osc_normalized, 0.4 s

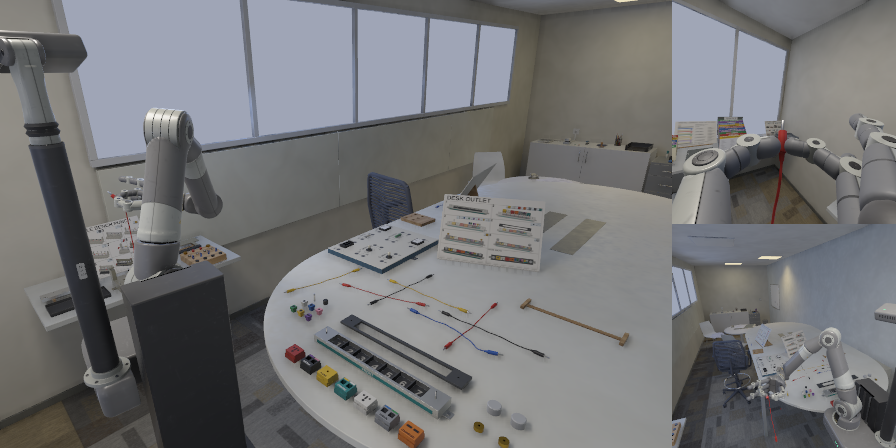R 495 -24 440, 46 87 16, 87 -48 9, 4, tips 0 -16 158, 30 94 176, 0 11 161, -30 94 176. Base. Camera -930 208 798, 73 -58 -35, -63 -78 -2

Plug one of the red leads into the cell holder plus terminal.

[0.000, 0.000, 0.000, 0.000, 0.000, 0.000, 1.00, 0.000, 0.000, 0.000, 0.000, 0.000, 0.000, 0.000, 0.000, 0.000, 0.000, 0.000, 0.000, 0.043, 0.000, -0.010]
